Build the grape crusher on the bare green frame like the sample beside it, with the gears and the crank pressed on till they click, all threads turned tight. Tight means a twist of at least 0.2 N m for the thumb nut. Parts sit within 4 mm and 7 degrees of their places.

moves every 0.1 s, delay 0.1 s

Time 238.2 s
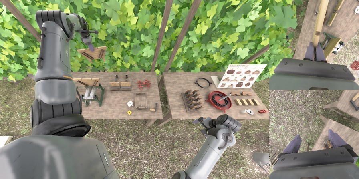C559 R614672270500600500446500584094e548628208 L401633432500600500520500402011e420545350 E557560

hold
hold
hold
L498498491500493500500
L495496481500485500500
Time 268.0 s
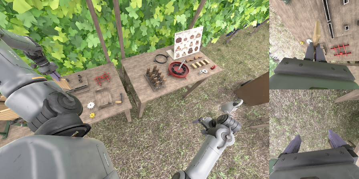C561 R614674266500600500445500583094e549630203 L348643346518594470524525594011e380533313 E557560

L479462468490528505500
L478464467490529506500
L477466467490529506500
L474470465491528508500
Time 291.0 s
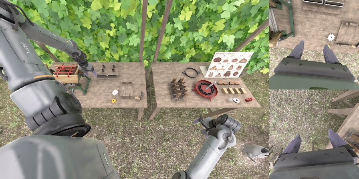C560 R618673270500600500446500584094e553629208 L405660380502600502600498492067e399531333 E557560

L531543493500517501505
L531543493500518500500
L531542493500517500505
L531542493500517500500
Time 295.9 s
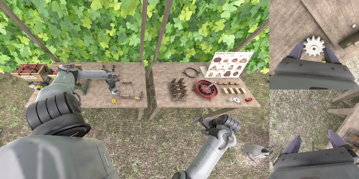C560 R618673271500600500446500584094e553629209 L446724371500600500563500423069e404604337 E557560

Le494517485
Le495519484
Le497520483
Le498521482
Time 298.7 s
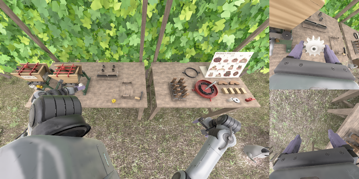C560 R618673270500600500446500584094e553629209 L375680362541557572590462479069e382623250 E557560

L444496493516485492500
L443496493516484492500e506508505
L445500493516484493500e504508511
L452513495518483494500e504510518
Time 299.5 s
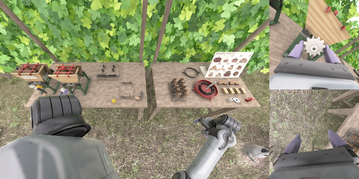C560 R618673270500600500446500584094e553629209 L335689356505505600587450498069e386630260 E557560

L499511512503496500500
L500504509
hold
L500500500
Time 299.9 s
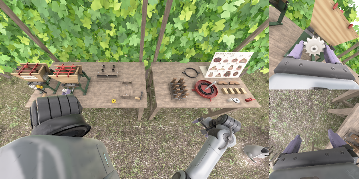C559 R618673271500600500446500584094e553629208 L334694360499500600587450501069e387632271 E557560

hold
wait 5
L500500502
L500500504500501500500
L500500505
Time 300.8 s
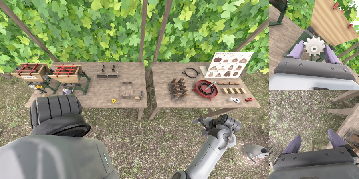C560 R618673270500600500446500584094e553629209 L334694360499500600587450501069e387632272 E557560

L499500505
L500500505
L500500505
L500500506
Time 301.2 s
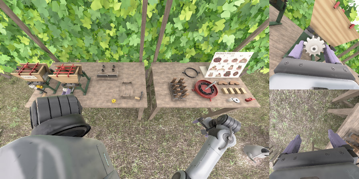C560 R618673270500600500446500584094e553629209 L334694362500500600587450500069e386631274 E557560

L500500506
L500499506
L500500505
L500500505
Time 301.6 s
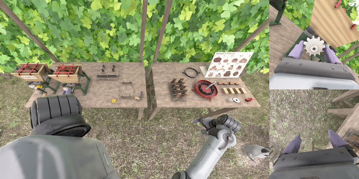C560 R618673270500600500446500584094e553629208 L334694364500500600587450500069e386631277 E557560

L500500505
L500500505
L500500506
L500499505
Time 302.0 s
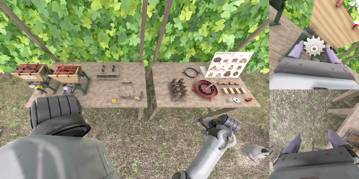C560 R618673270500600500446500584094e553629208 L334694366500500600587450500069e386631279 E557560

hold
L500499503
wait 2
L500499505
L500499507
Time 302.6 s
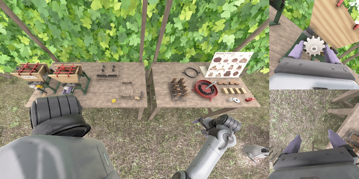C560 R618673270500600500446500584094e553629209 L334694367500500600587450500069e386631280 E557560

L500499509
L500499511
L500499513
L500499515
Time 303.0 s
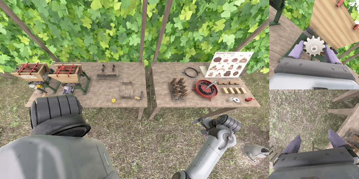C560 R618673270500600500446500584094e553629209 L334695367500500600587450500069e386630281 E557560

hold
L501499515
hold
hold
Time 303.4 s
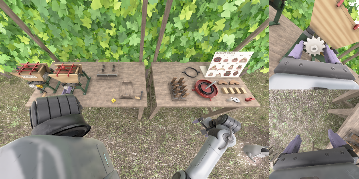C560 R618673270500600500446500584094e553629209 L334694367501500600587450499069e386630282 E557560

L501498519
L502497523
L503496527
L503495530
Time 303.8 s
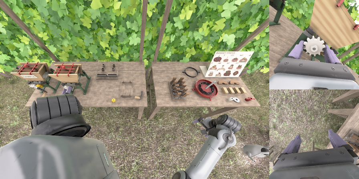C560 R618673270500600500446500584094e553628209 L334694368500500600587450499069e386630282 E557560

hold
hold
hold
L502496520e501499510
L502497511
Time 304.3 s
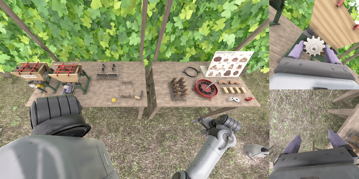C560 R618673270500600499446500584094e553628209 L334694368501500600587450499069e386630282 E557560

L501498504
L501499498
L501500498
L501500498
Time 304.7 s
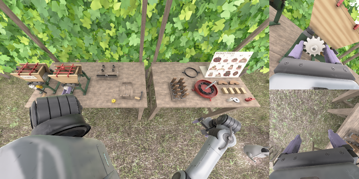C560 R618673271500600500446500584094e553629209 L334694367500500600587450500069e386631279 E557560

hold
hold
hold
hold
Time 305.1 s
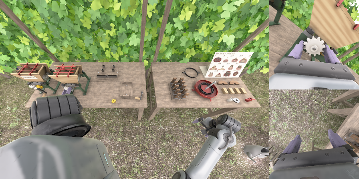C560 R618673271500600500446500584094e553629209 L334694366500500600587450500069e386631279 E557560

L500500500500500500500
hold
hold
hold
L500500500500500500510
L500500500500500500508
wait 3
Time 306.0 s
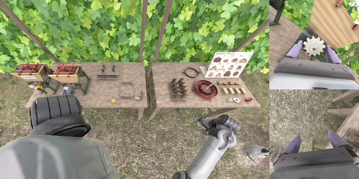C560 R618673270500600500446500584094e553629208 L334694367500500600587450500079e386631279 E557560

hold
hold
hold
L500496488498501500500
L502490479496502500500
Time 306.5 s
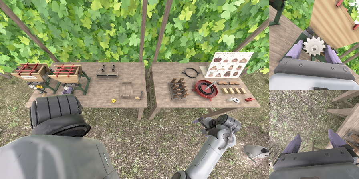C560 R618673271500600500446500584094e553629208 L335694366500500600587450500077e386631279 E557560

L505479482492504500500
L509466494488507501497e506501454
L519464498484510502500e508499459
L535474496481511503500
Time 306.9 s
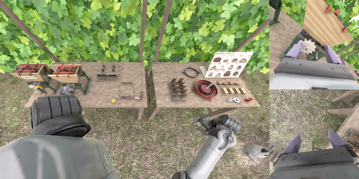C560 R618673271500600500446500584094e553629209 L337683361507515599587451501077e389632260 E557560

L548487494481510505500
L554497495482510505500
L555502496483510504500e509499481
L555503495483510504500e507499487
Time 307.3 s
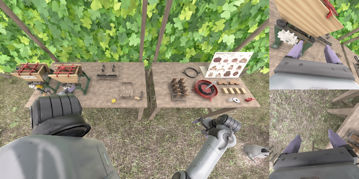C560 R618673270500600500446500584094e553629209 L358679358520544588590457501074e394632244 E557560

L555504494483509505500e504498490
L554506493484509505500e500497494
L554509493483510505500e498499500
L553513493483510506497
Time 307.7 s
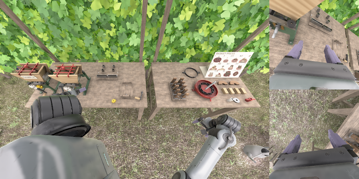C560 R618673270500600500446500584094e553629208 L382681355526566571593464499074e396631239 E557560

L550517494484509507500
L548522493485509509500
L547526493485509510500
L545528493485509510500e501510525
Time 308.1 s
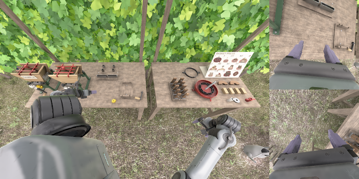C560 R618673270500600500446500584094e553629208 L404690352525584549597475493071e394632244 E557560

L544529493485509510500
L544529493486509510500
L544529494486509510500e498507542
L544529493485509510497e490499555
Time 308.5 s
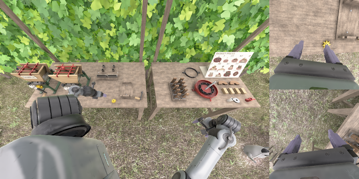C560 R618673270500600500446500584094e553629208 L424703349516595526598488484071e395637256 E557560

L543528493485508510497e490494566
L541527493486508510500e500494572
L532525494489507508497e506494561
L518521496493504505500e506494539
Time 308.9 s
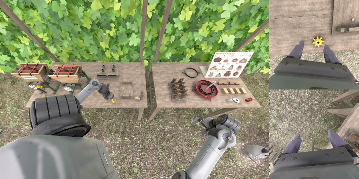C560 R618673271500600500446500584094e553629208 L442715346503600505596498473068e393635283 E557560

L507514497496502502500e503496519
L503506498e501499507
hold
L501500500
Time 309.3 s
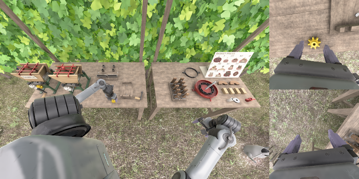C560 R618673270500600500446500584094e553629208 L445720345500600500596500470068e395634294 E557560

hold
hold
hold
L499508500
L499516500500500500489
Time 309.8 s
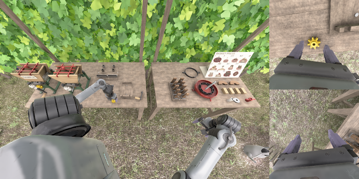C560 R618673271500600500446500584094e553629208 L445720345500600500595500470068e394634294 E557560

L500517500
L500514500501500500500
L500509500
hold
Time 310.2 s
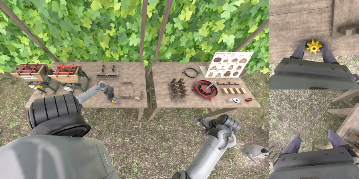C560 R618673271500600500446500584094e553629208 L445727345500600500596500471057e395635294 E557560

L500500500
L499499500500500500460
L499500500500500500460
L500500500500500500490
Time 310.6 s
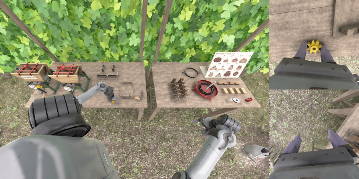C560 R618673270500600500446500584094e553629208 L445727345500600500596500470047e395635293 E557560

L500500500500500500490
L500500500500500500490
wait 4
L496492501501497498500
L489484501502494494500
L475484500504488487500e475489466
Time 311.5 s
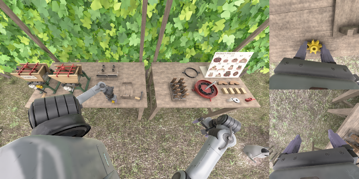C560 R618673271500600500446500584094e553629208 L445726345501600501596499472046e394634292 E557560

L463488501506482481500e473487449
L455489501507480479500e477486443
L454487504508479478500
L455486505510479479500
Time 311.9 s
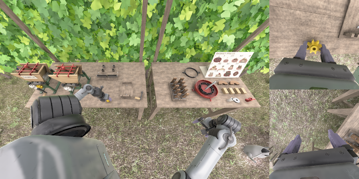C560 R618673270500600500446500584094e553629209 L430720346524596511597476494046e384629274 E557560

L454486505511479480500
L453486504513479481500
L452485505516479483500
L452485505518479485500e515505469
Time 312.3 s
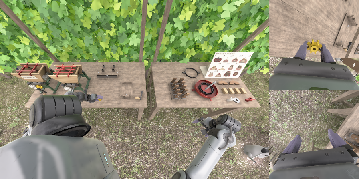C560 R618673270500600500446500584094e553629209 L412714348543584533585450515046e382625255 E557560

L451485505518479485500e518508477
L451485505518479485500
L450484506519479486500
L449484505520479490500
